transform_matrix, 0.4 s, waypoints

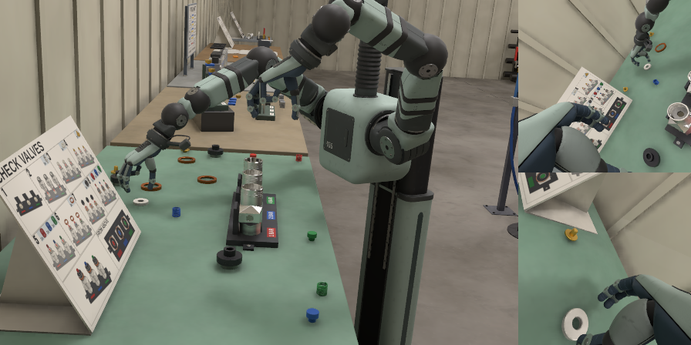R 676 -56 46, 1 -1 -100, 100 6 1, 47, tips 13 10 105, 20 69 106, 5 69 105, -8 34 56. L 504 349 315, -1 0 -100, -82 57 1, 66, tips 13 0 105, 20 -79 106, 5 -78 106, -8 -34 55. Base. Camera 1030 1402 547, -41 -86 -29, -91 41 5
right matrix: -0.059 0.998 0.012 0.676 0.998 0.059 -0.007 -0.056 -0.008 0.011 -1.000 0.046; gripper: 0.047; thumb: 0.013 0.010 0.105; index: 0.020 0.069 0.106; middle: 0.005 0.069 0.105; ring: -0.008 0.034 0.056
left matrix: -0.566 -0.824 -0.010 0.504 -0.824 0.566 0.003 0.349 0.004 0.010 -1.000 0.315; gripper: 0.066; thumb: 0.013 0.000 0.105; index: 0.020 -0.079 0.106; middle: 0.005 -0.078 0.106; ring: -0.008 -0.034 0.055
base: 0.000 0.000 0.000

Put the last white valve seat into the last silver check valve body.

right matrix: -0.060 0.998 0.020 0.673 0.998 0.060 -0.007 -0.051 -0.008 0.020 -1.000 0.010; middle: 0.005 0.069 0.106
left matrix: -0.566 -0.824 -0.011 0.504 -0.824 0.566 0.003 0.348 0.004 0.010 -1.000 0.315
